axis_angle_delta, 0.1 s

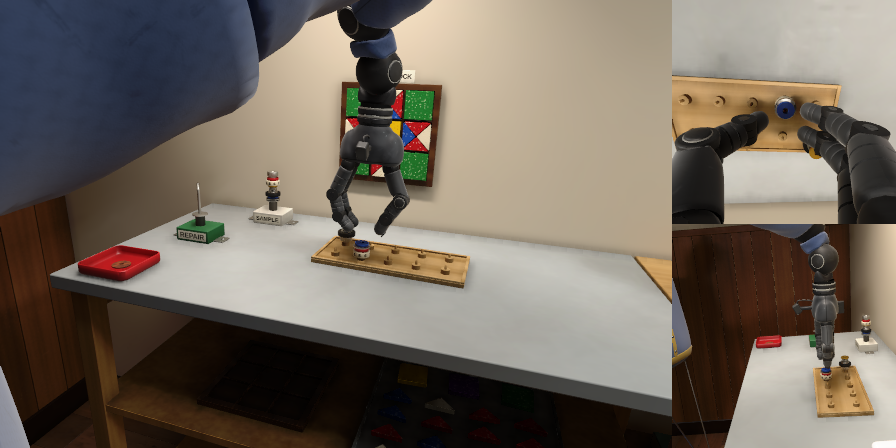R 750 0 82, -2 3 -100, -33 94 4, 35, tips 0 -30 177, 15 28 178, -15 28 178. Camera 105 -457 331, 74 60 -31, 64 -77 3

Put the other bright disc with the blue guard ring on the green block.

position: -0.1 0.0 -1.1; rotation: -0.95 0.27 -0.15 0.1; gripper: 3.5; thumb: 0.0 -0.1 0.0; index: 0.0 0.0 0.0; middle: 0.0 0.0 0.0
